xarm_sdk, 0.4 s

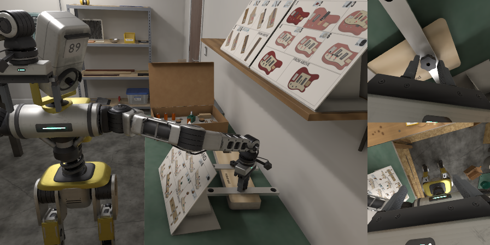R 278 22 512, 0 0 -100, 0 -100 0, 110. L 124 720 72, 0 0 -100, 68 -73 0, 43. Base. Camera 975 318 783, -90 14 -42, 14 99 4
right.set_servo_cartesian([278.4, 21.6, 512.0, -180.0, 0.0, -0.1])
right.set_gripper_position(850)
left.set_servo_cartesian([123.9, 720.0, 72.5, 179.9, 0.0, 43.0])
left.set_gripper_position(336)
base.move(0.0, 0.0, 0.0)

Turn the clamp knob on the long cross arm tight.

left.set_servo_cartesian([123.9, 720.1, 72.6, 179.9, 0.0, 44.3])
left.set_gripper_position(63)
base.move(0.1, -0.1, 0.0)
